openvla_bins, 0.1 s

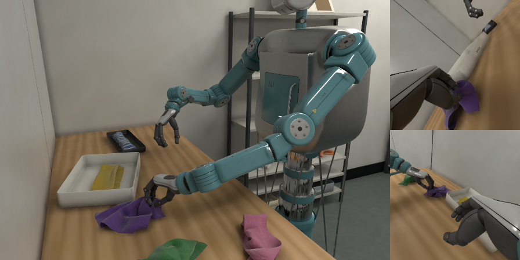R -98 49 1208, 27 96 -6, -80 19 -58, 40, tips 15 19 124, 21 74 125, 4 75 125. L -124 227 938, -43 82 38, 76 56 -34, 1, tips 16 -42 122, 20 -58 124, 4 -57 123. Base. Camera 532, -2 -96 -29

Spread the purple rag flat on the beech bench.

128 128 128 128 128 128 107 128 128 128 128 128 128 128 128 128 128 128 128 128 128 128 0 128 127 128 128 128 128 129 129 128 128 128 128
